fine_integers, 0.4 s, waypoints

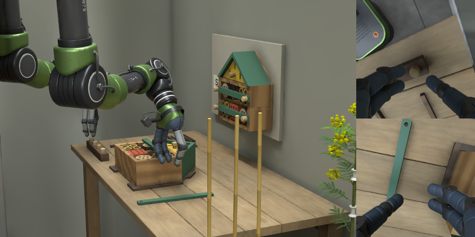R 394 -114 100, 1 -4 -100, -11 99 -4, 32, tips 0 -25 146, 12 24 147, -12 24 147. L 414 437 63, -6 -7 -100, 65 76 -9, 27, tips 0 23 145, 12 -22 147, -12 -22 147. Base. Camera -424 -1413 555, 53 82 -22, 84 -55 -1
39428,-11384,9964,-1676,31326,-664,3245,0,-2533,14561,1151,2437,14662,-1151,2405,14692,41448,43723,6309,-10760,-29173,1346,2750,0,2280,14539,1151,-2169,14663,-1152,-2191,14709,0,0,0

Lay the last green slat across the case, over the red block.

38016,-15665,5152,3436,31261,-643,3222,0,-2578,14531,1152,2430,14668,-1151,2461,14704,41447,43725,6309,-10759,-29172,1348,2737,0,2332,14535,1152,-2146,14660,-1152,-2201,14703,-4,-17,-2
